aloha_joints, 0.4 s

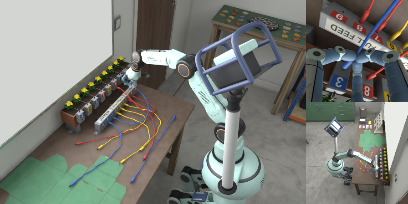R joints 16 34 69 9 51 -108, 637 -165 116, 28 -1 -96, 2 100 -1, 0, tips 0 -11 133, 3 4 133, -7 5 133. Torso joints 137. Base. Camera -55 1090 1228, 29 -70 -65, -89 -44 8
[0.279, 0.589, 1.196, 0.151, 0.887, -1.893, 0.00, 0.000, -0.011, 0.133, 0.003, 0.004, 0.133, -0.007, 0.005, 0.133, 0.137, 0.000, 0.000, 0.000]

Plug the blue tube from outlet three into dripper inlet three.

[0.285, 0.617, 1.130, 0.158, 0.959, -1.935, 0.21, 0.000, 0.014, 0.110, -0.027, -0.016, 0.091, 0.021, -0.012, 0.096, 0.137, 0.000, 0.000, 0.000]
